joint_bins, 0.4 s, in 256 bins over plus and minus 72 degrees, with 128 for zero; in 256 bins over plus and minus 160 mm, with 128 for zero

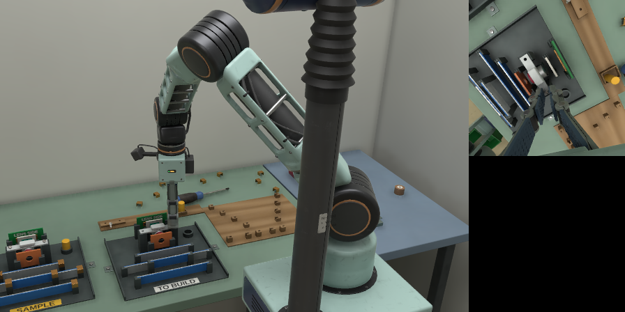R joints -64 39 -49 111 39 48 101, 438 202 80, 0 0 -100, 96 -28 0, 12. Torso joints 383. Base. Camera -694 529 803, 83 -36 -43, -38 -92 3

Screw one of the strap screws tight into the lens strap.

143 120 149 128 110 121 56 23 128 128 128 128
